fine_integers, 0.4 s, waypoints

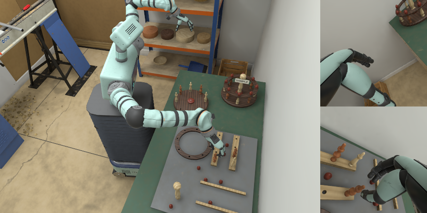R 581 -465 1003, 0 0 -100, 71 -71 0, 26, tips 13 20 104, 20 58 105, 6 59 105. L 401 369 1147, 0 0 -100, -100 0 0, 81, tips 13 10 103, 18 -89 104, 3 -90 105. Base. Camera 452 -1070 2014, -12 65 -75, 99 10 -8
58123,-46513,100339,28979,12013,-9,2593,1293,2001,10410,2013,5840,10474,577,5870,10512,40105,36919,114721,-22172,22246,-2,8060,1274,1033,10331,1778,-8907,10424,343,-8957,10524,0,0,0

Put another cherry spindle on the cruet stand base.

58018,-46402,93923,28982,12011,-4,2614,1317,2053,10416,2010,5801,10470,584,5879,10507,40102,36919,114727,-22179,22252,-19,8060,1274,1033,10331,1781,-8907,10425,343,-8957,10524,0,1,0
